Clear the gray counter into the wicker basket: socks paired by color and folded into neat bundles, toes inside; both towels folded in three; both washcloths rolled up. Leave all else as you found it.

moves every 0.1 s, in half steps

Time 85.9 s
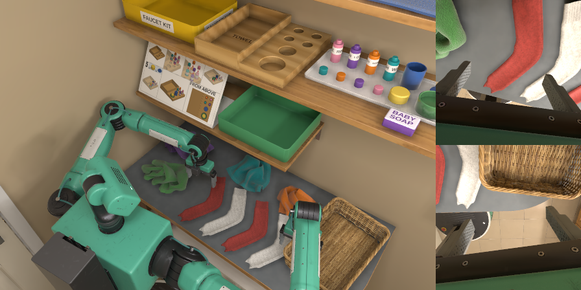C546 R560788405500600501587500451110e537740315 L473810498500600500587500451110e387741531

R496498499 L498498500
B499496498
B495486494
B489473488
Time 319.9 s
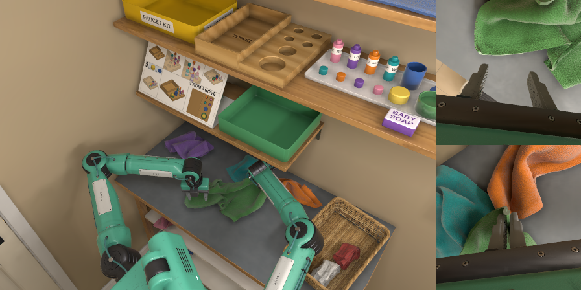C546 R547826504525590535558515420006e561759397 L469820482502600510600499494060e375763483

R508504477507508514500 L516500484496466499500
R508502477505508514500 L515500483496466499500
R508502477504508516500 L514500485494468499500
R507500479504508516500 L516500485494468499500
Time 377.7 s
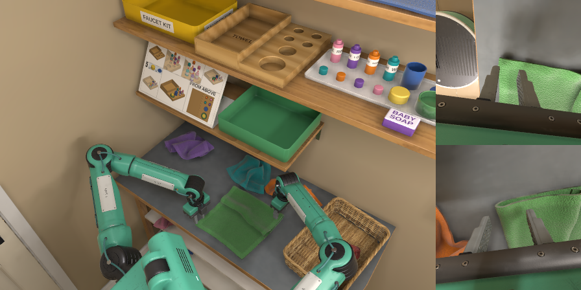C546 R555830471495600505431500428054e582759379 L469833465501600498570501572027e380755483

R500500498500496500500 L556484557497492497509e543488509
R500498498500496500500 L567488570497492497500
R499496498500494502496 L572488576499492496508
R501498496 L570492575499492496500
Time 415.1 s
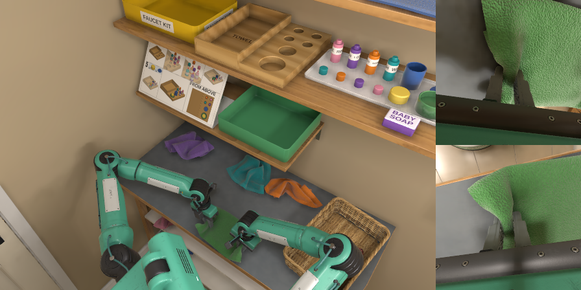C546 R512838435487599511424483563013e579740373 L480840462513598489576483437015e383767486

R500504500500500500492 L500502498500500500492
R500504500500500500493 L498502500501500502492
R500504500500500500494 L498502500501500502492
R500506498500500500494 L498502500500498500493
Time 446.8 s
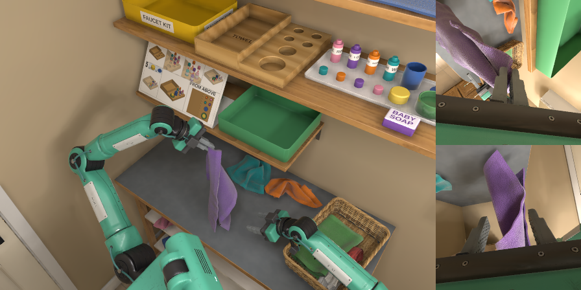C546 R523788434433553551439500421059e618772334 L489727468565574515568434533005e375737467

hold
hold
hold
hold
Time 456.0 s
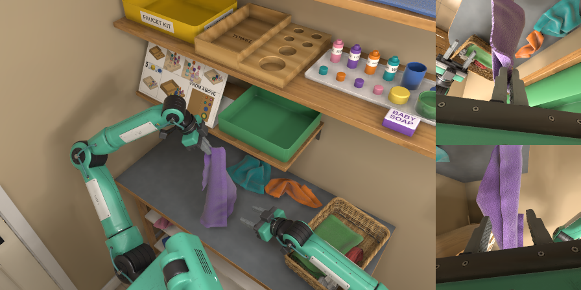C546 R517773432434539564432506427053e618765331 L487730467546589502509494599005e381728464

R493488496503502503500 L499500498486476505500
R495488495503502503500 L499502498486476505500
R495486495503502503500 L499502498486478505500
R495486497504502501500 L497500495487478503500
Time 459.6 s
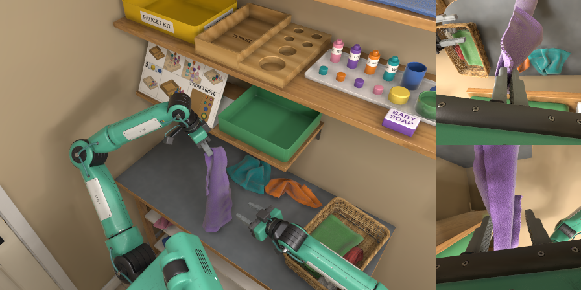C546 R514766431436531570428509431050e617759329 L487732467538593496458521588005e383723461

hold
hold
hold
hold
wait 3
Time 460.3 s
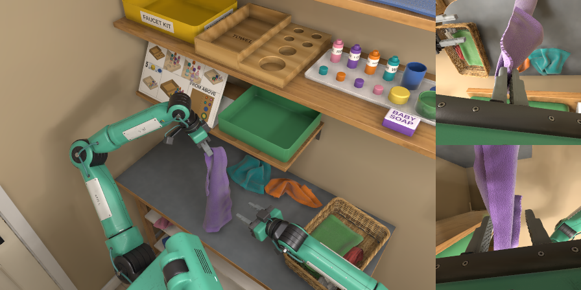C546 R514766431436531570428509431050e617759329 L487732467538593496458521588005e383723461

hold
hold
hold
hold
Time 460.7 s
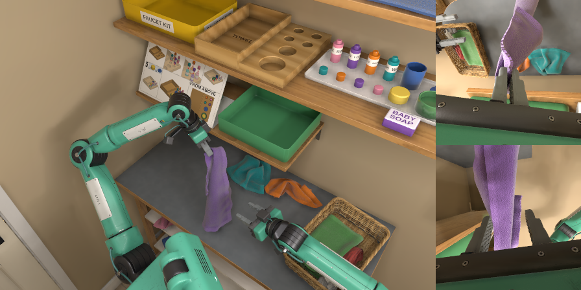C546 R514766431436531570428509431050e617759329 L487732467538593496458521588005e383723461

hold
hold
hold
R479496495498506501497
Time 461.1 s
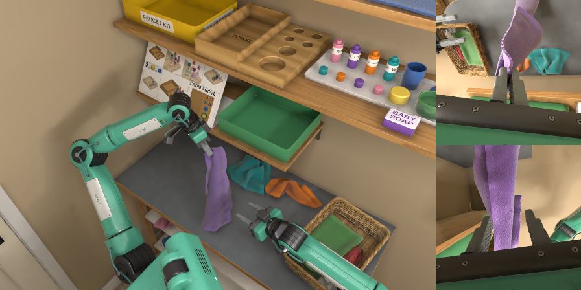C546 R514766431436531570428508431050e617759329 L487732467538593496458521588005e383723461

R456494493496512501500
R439492495496518499497
R434492500496524501493e471466575
R435492506495526503500e466472588
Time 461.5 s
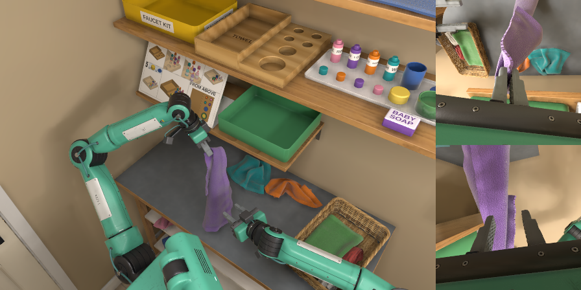C546 R502765431445533577420506440040e612750340 L487732466538593496458521588005e383723461

R441492512495526503496e459474591
R449494516495524503500e450472586
R452496517495524503496e445466579
R456498520496524501500e440464574
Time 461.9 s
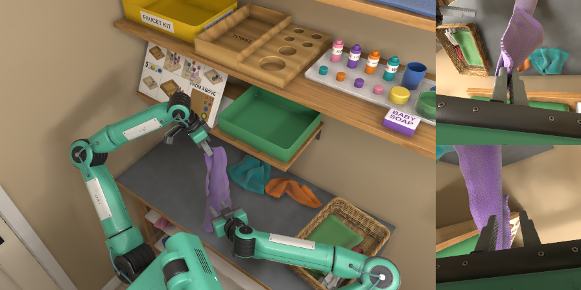C546 R489764435462535585409502458032e601743359 L487732467538593496458521588005e383723461

R459498523496524501497e438464567
R464500528496520501500e440472559
R467504531498516501500e448482551
R476512539e462500544
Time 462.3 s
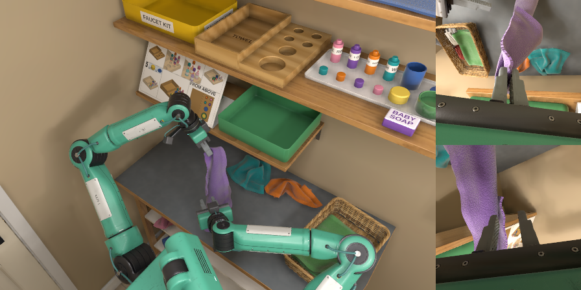C546 R481765443473538589404500471029e587737372 L486732467538593496458521588005e383723461

R484518546
R493520544
R497518536
R498510518
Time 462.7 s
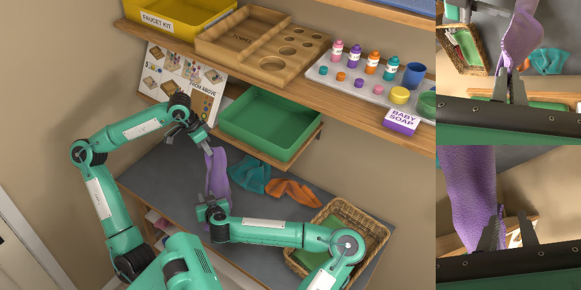C546 R480769452474538589404500472029e584740379 L487732467538593496458521588005e383723461

hold
R501496496
hold
R500498498
hold
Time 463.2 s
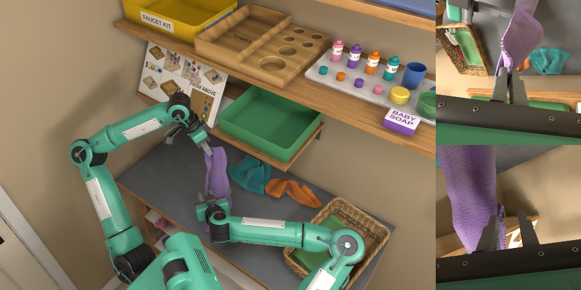C546 R480769452473537589404500471029e584741380 L486732467538593496458521588005e383723461

hold
hold
hold
hold
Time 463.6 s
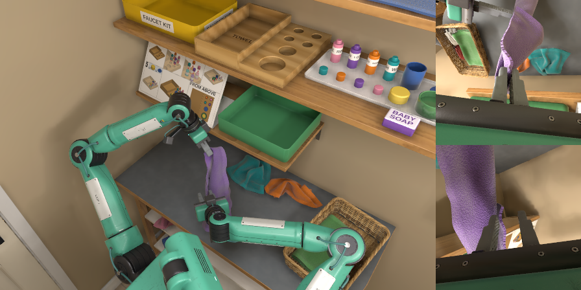C546 R480769452473537589404500471029e584741380 L486732467538593496458521588005e383723461

hold
hold
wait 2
R500500506
R499504514
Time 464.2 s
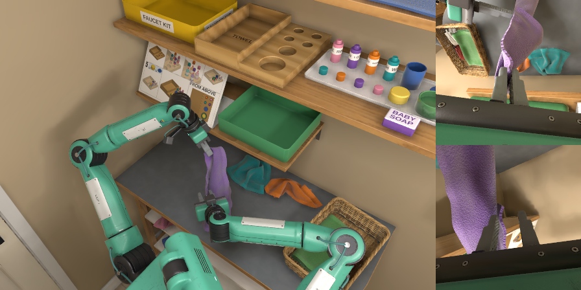C546 R480769453473537589404500471029e584741380 L486732467538593496458521588005e383723461

R498506518
R498504518
R496504517e492502508
R494504515
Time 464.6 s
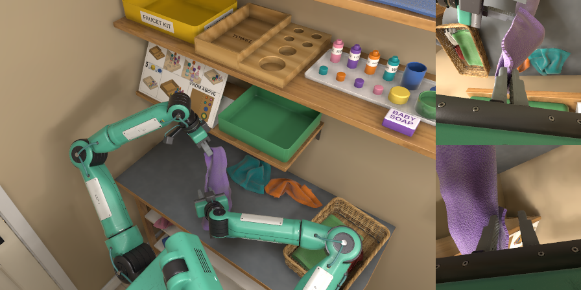C546 R479771458473538589404500471029e582743382 L487732467538593496458521588005e383723461

R496502507
hold
hold
hold
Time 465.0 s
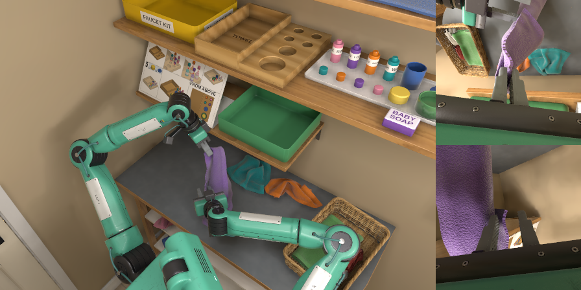C546 R478771459473538589404500471029e581743383 L486732467538593496458521588005e383723461

hold
hold
R499498498500500500471
hold
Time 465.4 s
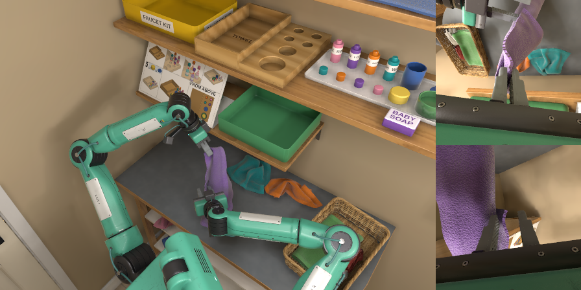C546 R478771459473538589404500471029e581743383 L486732467538593496458521588005e383723461

hold
hold
hold
hold
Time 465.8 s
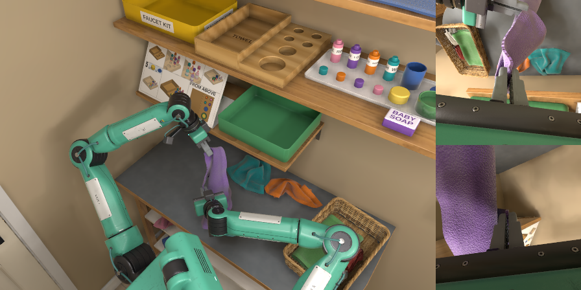C546 R478771459473538589404500471003e581743383 L486732467538593496458521588005e383723461

hold
hold
hold
hold
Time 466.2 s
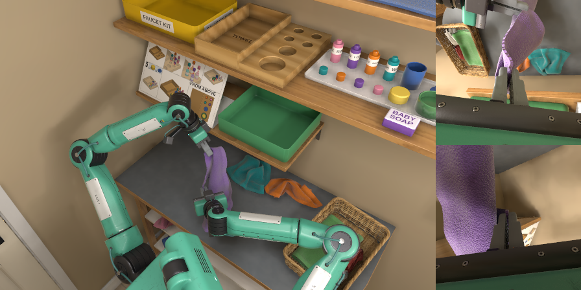C546 R478771459473538589404500471003e581743383 L486732467538593496458521588005e383723461

hold
hold
hold
hold
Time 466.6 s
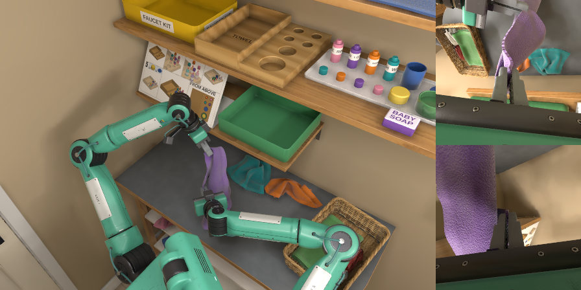C546 R478771459473538589404500471003e581743383 L486732467538593496458521588005e383723461

hold
hold
hold
hold
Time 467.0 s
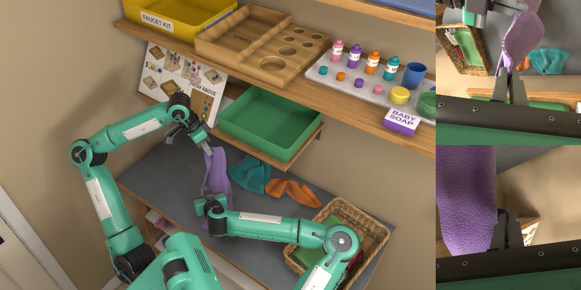C546 R478771459473538589404500471003e581743383 L486732467538593496458521588005e383723461

hold
hold
hold
hold
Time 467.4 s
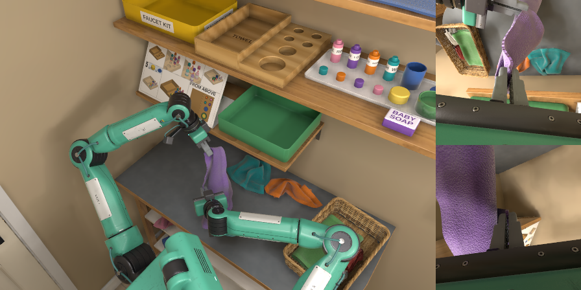C546 R478771459473538589404500471003e581743383 L486732467538593496458521588005e383723461

hold
hold
hold
hold
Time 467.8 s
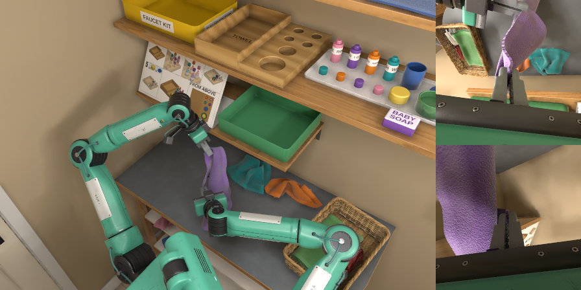C546 R478771459473538589404500471003e581743383 L486732467538593496458521588005e383723461

hold
hold
hold
hold
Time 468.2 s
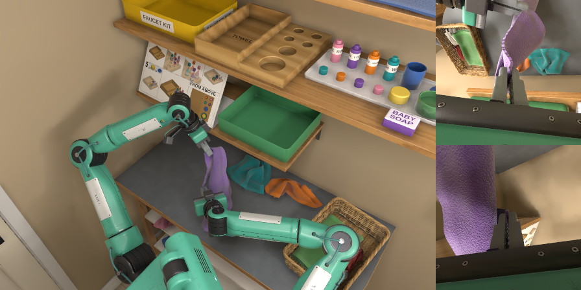C546 R478771459473538589404500471003e581743383 L486732467538593496458521588005e383723461

hold
hold
hold
hold
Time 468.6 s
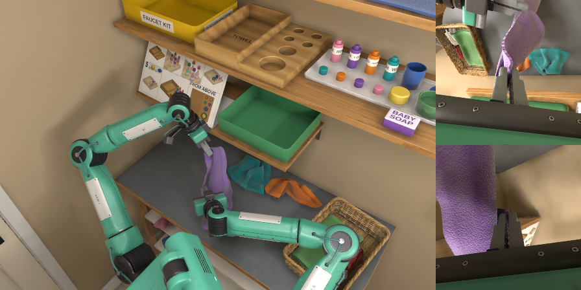C546 R478771459473538589404500471003e581743383 L486732467538593496458521588005e383723461

hold
hold
hold
hold
hold
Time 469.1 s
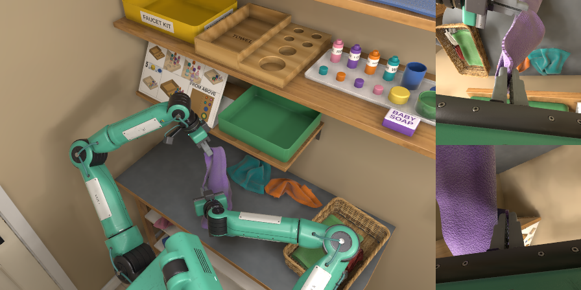C546 R478771459473538589404500471003e581743383 L486732467538593496458521588005e383723461

R510494484499498498500 L498498500
R522488470495496495500 L493500502
R533482459491494494500 L491502502498500500500
R536476455490492491500e535472443 L491504502
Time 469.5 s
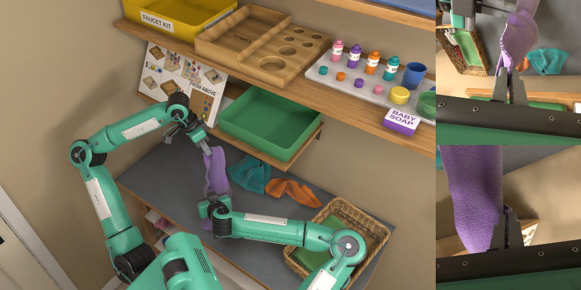C546 R482769454472542587405502469003e586740377 L485733468538592495458522588005e382724461

R538472454490490491500e535468435 L491504504499500498500
R540468454488490491500 L488504505
R539464458488490491500 L491506504499498498500
R536462464488490489500 L494508500499500498500
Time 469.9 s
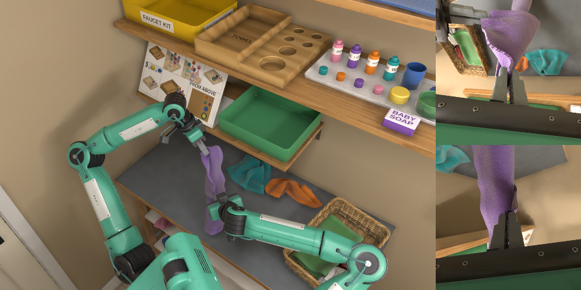C546 R491763445469551581408505461003e593734363 L483734469539592494458523588005e379727462

R534458471486488488500 L496508499499502496500
R531454475486486488500 L496508499497504495500
R532452481488484489500 L497508497497504495500
R535446484488484489500 L499510496498504493500
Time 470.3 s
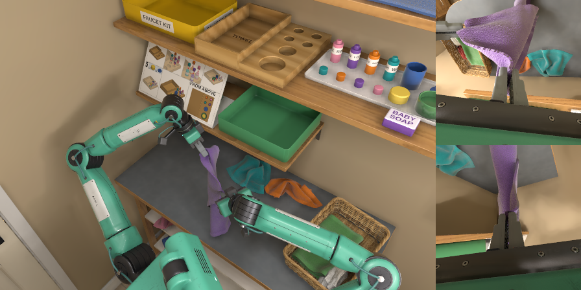C546 R498753440467561572413509452003e597732354 L482737470542590492461526588005e377730463

R534440488486484488500 L500510494498506491500
R531440493486484488500 L498510493498506493500e487512501
R525438498486484488500 L498510493498506493500
R522438501488484489500 L500508492498508491500
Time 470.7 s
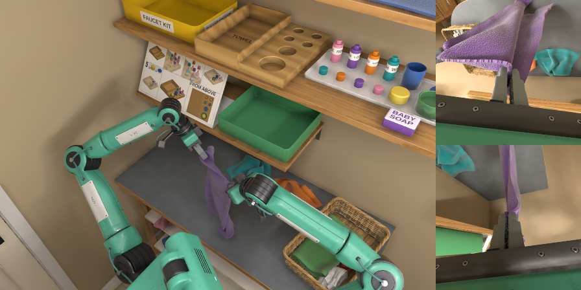C546 R505740438464571560421511440002e596731354 L482739469547588489467529590005e374733464

R517438506490486489500 L502508490497510489500
R512438509492486490500 L507506487497512487500
R510436509492486490500 L513506483496512484500
R510438511494488492500 L520504476496512483500
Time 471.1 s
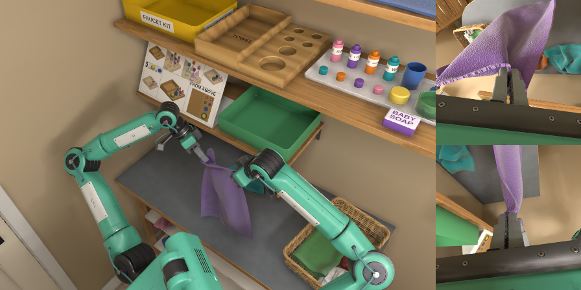C546 R508727441464578551429512431002e590727359 L484741467554582482477534591005e372738465

R509440513494488492500 L525504473498512483500
R507444512496490493500 L525504473498512485500
R506452510495492495500 L522502477497510489500
R502462507497494497500 L517502482498508491500
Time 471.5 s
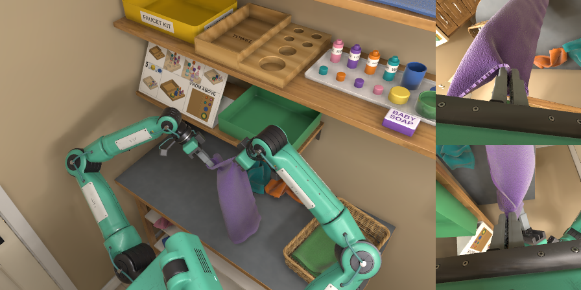C546 R509716444464582545435512425002e582722364 L488742462561576477488538592005e372741467

R501478502499496498500 L509500488
L502500492500502498500
hold
hold
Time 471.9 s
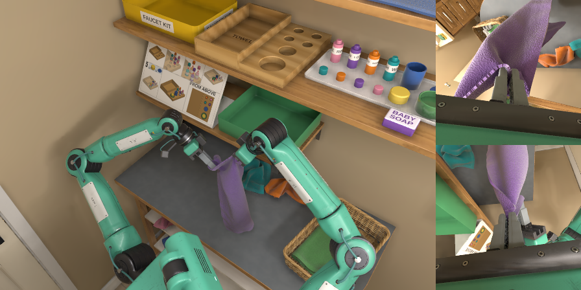C546 R509713445464583542437512423002e580721365 L490742461563574474492539592005e372742467

hold
hold
hold
hold
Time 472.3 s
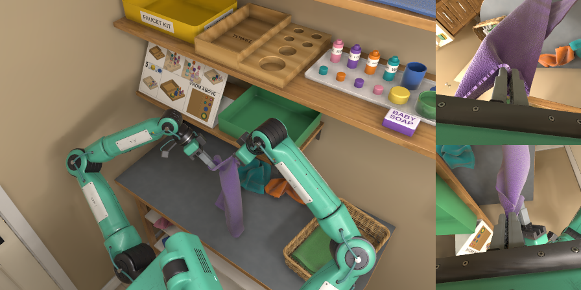C546 R509713445464583542437512423002e580721365 L490742461563574474492539592005e372742467

hold
hold
hold
hold
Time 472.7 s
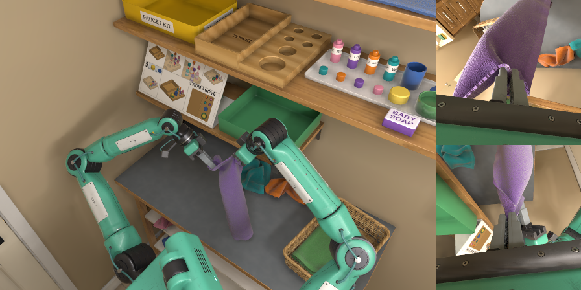C546 R509713445464583542437512423002e580721365 L490742461563574474492539592005e372742467

hold
L508496492501500502510
L514494487501500502535
L511492490502502500500
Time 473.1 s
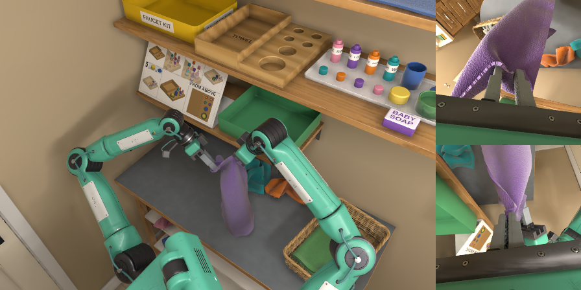C546 R509713445464583543437512423002e580721365 L491742460562574474491539592030e373740467

L501492496
hold
L499498498
hold
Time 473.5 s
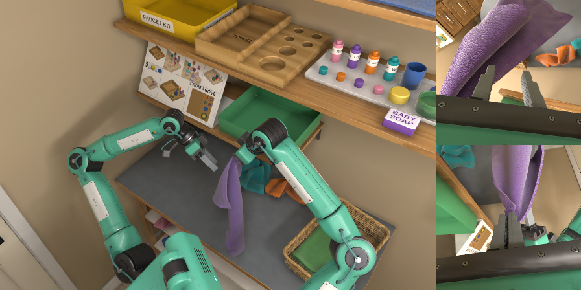C546 R509713445464583543437512423002e580721365 L491741460562574474492538592040e373740467

hold
hold
hold
hold
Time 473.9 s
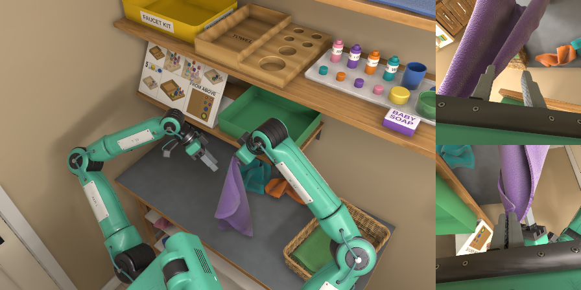C546 R509713445464583543437512423002e580721365 L492741460562574474492538592040e373740467

hold
L491498504503504495500
L479498509505510489500
L469502515506514483500e468538498
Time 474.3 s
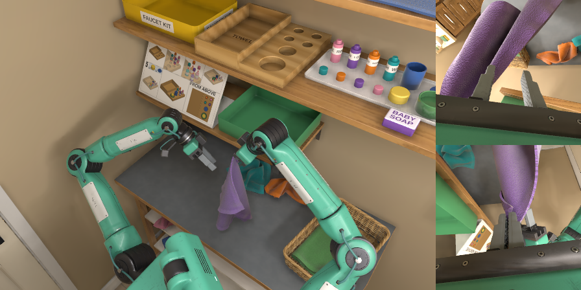C546 R509713445464583543437512423002e580721365 L490741460563573474495537593040e371743468

L467506518509518480500
L467508516510520478500
L474510512509518480500
L484514506509518480500
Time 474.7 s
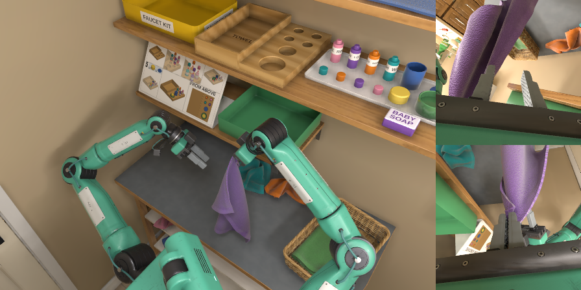C546 R509713445464583543437512423002e580721365 L483743465570564469513531594040e364754467

L491516502510518478500
L496520501510516478500
L498528500512516476500
L500536498512514476500
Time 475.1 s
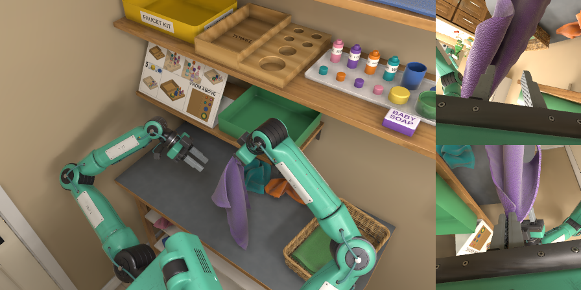C546 R509713445464583543437512423002e580721365 L481749466577553464532518593040e359763466

L501544496510514476500
L501550496510514476500
L500552498512514476500
L501548496511512480500
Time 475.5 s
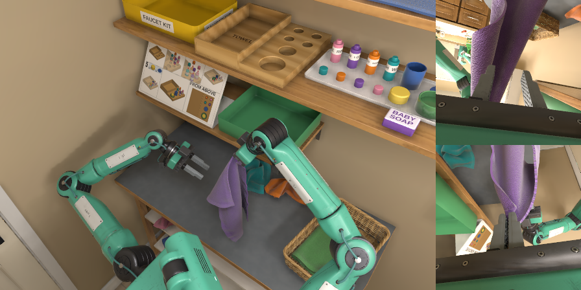C546 R509713445464583543437512423002e580721365 L481760466581542459544503590040e354772464

L501538496508508485500
L501520496504504493500
hold
L501498496500500500500
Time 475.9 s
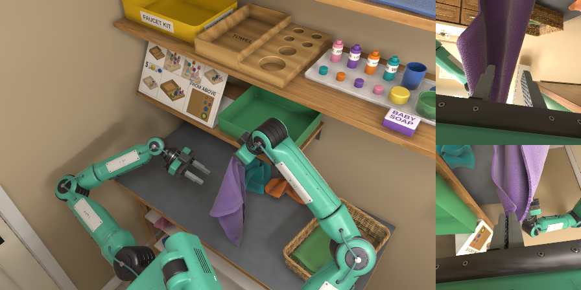C546 R509713445464583543437512423002e580721365 L481765466582538458547497588040e352775463

L499498498
hold
hold
hold
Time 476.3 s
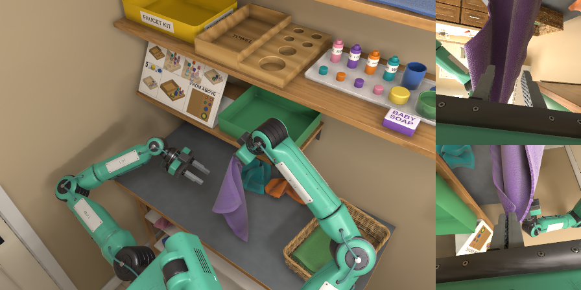C546 R509713445464583543437512423002e580721365 L481765466582537458547497588040e352775462

hold
hold
L501498496
hold
